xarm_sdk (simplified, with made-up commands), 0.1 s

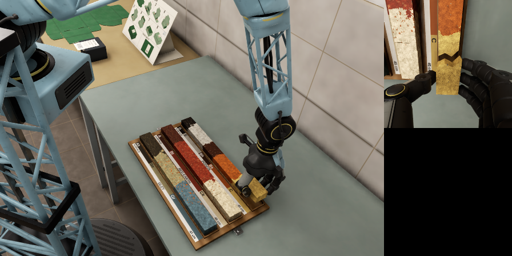R 220 -599 83, 0 0 -100, 77 -64 0, 40, tips 0 -32 176, 30 30 178, 0 31 178, -30 31 178. Base. Camera -418 -575 889, 70 21 -69, 33 -94 4
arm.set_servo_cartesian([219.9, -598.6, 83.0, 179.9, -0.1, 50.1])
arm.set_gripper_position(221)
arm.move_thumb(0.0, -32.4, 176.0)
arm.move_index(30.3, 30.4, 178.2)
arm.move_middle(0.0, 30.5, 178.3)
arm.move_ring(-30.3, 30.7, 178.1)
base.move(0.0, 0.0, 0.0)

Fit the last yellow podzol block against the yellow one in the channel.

arm.set_servo_cartesian([222.7, -595.3, 63.8, 179.9, 0.0, 50.2])
arm.set_gripper_position(137)
arm.move_thumb(0.0, -24.4, 174.0)
arm.move_index(30.3, 26.4, 177.2)
arm.move_middle(0.0, 25.4, 177.3)
arm.move_ring(-30.3, 26.7, 177.1)
